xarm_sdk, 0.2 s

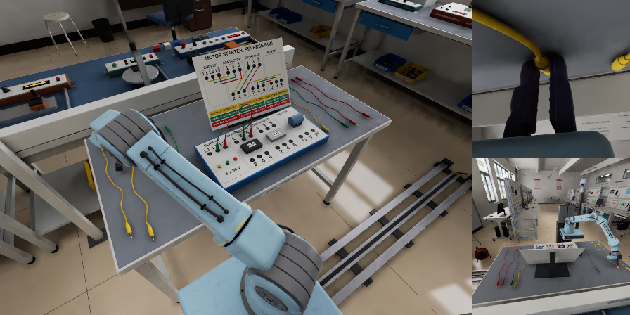R 787 215 816, 58 -3 -82, 5 100 0, 10. Base. Head -32 49. Camera 6 144 1481, 56 -34 -76, -52 -85 0
arm.set_servo_cartesian([787.3, 214.6, 815.9, -179.9, 35.2, 177.4])
arm.set_gripper_position(124)
base.move(0.0, 0.0, 0.0)
head.move(-31.7, 49.2)

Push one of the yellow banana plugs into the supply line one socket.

arm.set_servo_cartesian([783.3, 214.7, 838.4, -180.0, 34.9, 177.6])
arm.set_gripper_position(0)
